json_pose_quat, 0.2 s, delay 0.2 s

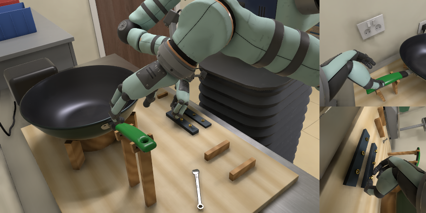R 352 -55 881, 41 -29 -86, 59 81 0, 8, tips 14 25 90, 15 54 91, 5 36 62. L 603 122 1114, -5 -45 -89, -99 11 0, 46, tips 12 -10 105, 18 -69 105, 3 -69 105. Base. Camera 831 484 1397, -52 -65 -56, -75 66 -7
{"right": {"position": [0.352, -0.055, 0.881], "rotation": [0.248, 0.298, 0.918, -0.080], "gripper": 0.008, "thumb": [0.014, 0.025, 0.090], "index": [0.015, 0.054, 0.091], "middle": [0.005, 0.036, 0.062]}, "left": {"position": [0.603, 0.122, 1.114], "rotation": [0.173, 0.651, -0.723, 0.156], "gripper": 0.046, "thumb": [0.012, -0.010, 0.105], "index": [0.018, -0.069, 0.105], "middle": [0.003, -0.069, 0.105]}, "base": [0.000, 0.000, 0.000]}

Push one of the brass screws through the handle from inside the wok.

{"right": {"position": [0.352, -0.055, 0.880], "gripper": 0.001, "thumb": [0.015, 0.030, 0.090], "index": [0.016, 0.046, 0.092], "middle": [0.005, 0.037, 0.062]}, "left": {"thumb": [0.013, -0.009, 0.105], "middle": [0.004, -0.068, 0.105]}}
